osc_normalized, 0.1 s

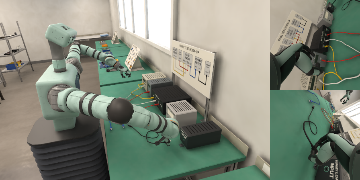R 515 -275 892, 24 1 -97, -3 100 0, 3, tips 16 27 90, 15 49 91, 6 37 53. L 433 371 1053, 31 10 -94, -75 63 -18, 15, tips 14 -20 91, 14 -59 92, 5 -37 62. Base. Camera 227 -965 1553, 18 89 -42, 97 -22 -7

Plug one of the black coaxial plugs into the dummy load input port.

[0.112, 0.000, -0.014, 0.001, 0.003, 0.052, 1.00, 0.000, 0.000, 0.000, 0.000, 0.000, 0.000, 0.000, 0.000, 0.000, 0.002, 0.000, -0.001, 0.000, 0.000, 0.000, 0.61, 0.000, 0.000, 0.000, 0.000, 0.000, 0.000, 0.000, 0.000, 0.000, 0.000, 0.000, 0.000]
